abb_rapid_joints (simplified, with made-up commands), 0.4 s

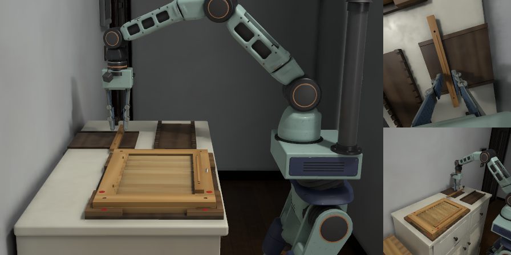R joints 1 39 -15 75 10 67 -107, 604 -105 46, 0 0 -100, 100 0 0, 29. Torso joints 409. Base. Camera 389 1626 480, -1 -97 -25, -100 1 1
MoveAbsJ [1.2,39.2,-14.9,75.3,10.1,66.9,-107.1], v10, fine, tool0;
g_MoveTo 29.0;
Set_torso [408.8];
Set_base [0.0,0.0,0.0];

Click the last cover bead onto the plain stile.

MoveAbsJ [1.4,40.4,-14.4,77.0,10.3,64.0,-107.2], v60, fine, tool0;
Set_base [0.0,0.1,0.0];
